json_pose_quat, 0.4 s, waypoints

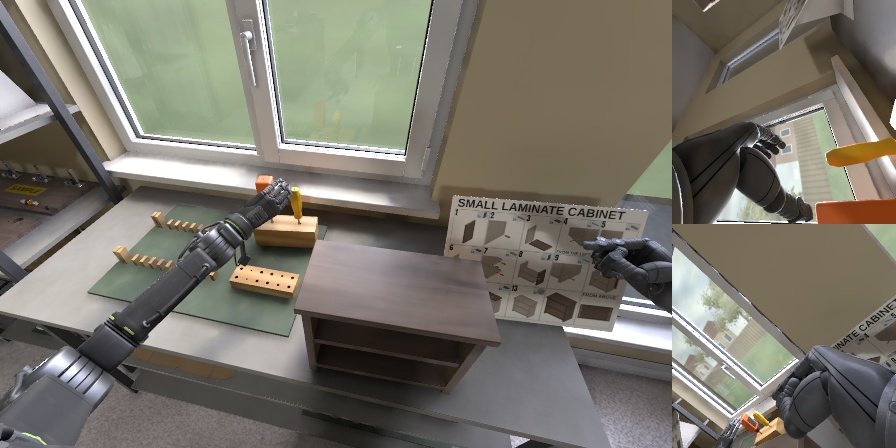R 472 -271 1119, 17 99 0, 99 -17 0, 0, tips 18 37 68, 15 37 103, 5 36 63, -8 33 56, -19 32 50. L 662 287 981, 97 19 -15, -23 87 -43, 70, tips 12 2 105, 17 -81 105, 3 -81 105, -10 -81 102, -23 -80 90. Base. Head 12 42. Camera 135 17 1407, 73 15 -67, 21 -98 0
{"right": {"position": [0.472, -0.271, 1.119], "rotation": [0.456, -0.540, -0.455, -0.541], "gripper": 0.000, "thumb": [0.018, 0.037, 0.068], "index": [0.015, 0.037, 0.103], "middle": [0.005, 0.036, 0.063], "ring": [-0.008, 0.033, 0.056], "little": [-0.019, 0.032, 0.050]}, "left": {"position": [0.662, 0.287, 0.981], "rotation": [0.648, -0.237, 0.719, -0.084], "gripper": 0.070, "thumb": [0.012, 0.002, 0.105], "index": [0.017, -0.081, 0.105], "middle": [0.003, -0.081, 0.105], "ring": [-0.010, -0.081, 0.102], "little": [-0.023, -0.080, 0.090]}, "base": [0.000, 0.000, 0.000], "head": [0.208, 0.733]}

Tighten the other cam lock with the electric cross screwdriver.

{"right": {"thumb": [0.018, 0.038, 0.067], "index": [0.015, 0.038, 0.104], "middle": [0.005, 0.037, 0.063]}, "left": {"position": [0.681, 0.339, 0.905], "rotation": [0.601, -0.062, 0.795, 0.048], "thumb": [0.012, 0.002, 0.104], "little": [-0.023, -0.081, 0.089]}, "head": [0.206, 0.733]}
